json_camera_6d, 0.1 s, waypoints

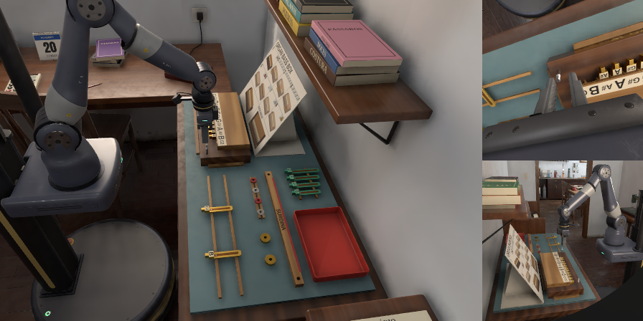R -123 -81 1116, -4 74 68, -13 -67 73, 22. Base. Camera 830, 4 -73 -68
{"arm": {"position": [-0.123, -0.081, 1.116], "rotation": [-0.990, 0.060, -0.127, -0.134, -0.675, 0.726], "gripper": 0.022}, "base": [0.000, 0.000, 0.000]}

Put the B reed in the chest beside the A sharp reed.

{"arm": {"position": [-0.121, -0.061, 1.095], "rotation": [-0.990, 0.061, -0.131, -0.137, -0.675, 0.725], "gripper": 0.022}, "base": [0.000, 0.001, 0.000]}
